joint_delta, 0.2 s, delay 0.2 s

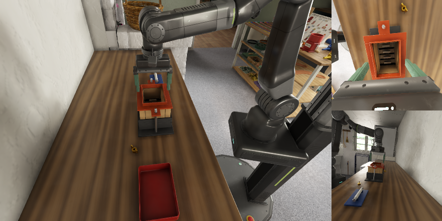R joints -19 28 72 0 79 91, 560 102 150, 0 0 -100, 95 31 0, 105. Torso joints 462. Base. Camera 435 614 502, 11 -74 -67, -98 -17 3

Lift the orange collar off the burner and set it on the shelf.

R500503504500493499500 B500500500
